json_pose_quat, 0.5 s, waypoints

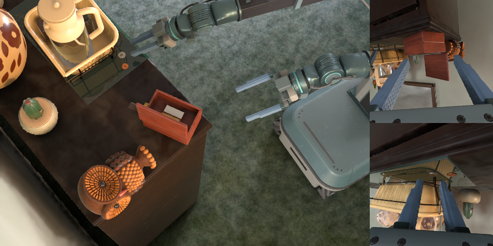R 880 -410 41, 74 -36 -57, 44 90 0, 29. L 713 -73 91, 90 -25 -36, 27 96 0, 80. Camera 1126 283 1323, -18 -30 -94, -86 52 0
{"right": {"position": [0.880, -0.410, 0.041], "rotation": [0.453, 0.200, 0.862, -0.105], "gripper": 0.029}, "left": {"position": [0.713, -0.073, 0.091], "rotation": [0.559, 0.111, 0.818, -0.075], "gripper": 0.080}}

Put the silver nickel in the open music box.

{"right": {"position": [0.880, -0.410, 0.033], "rotation": [0.455, 0.199, 0.862, -0.105]}, "left": {"position": [0.712, -0.072, 0.083], "rotation": [0.557, 0.111, 0.820, -0.075]}}
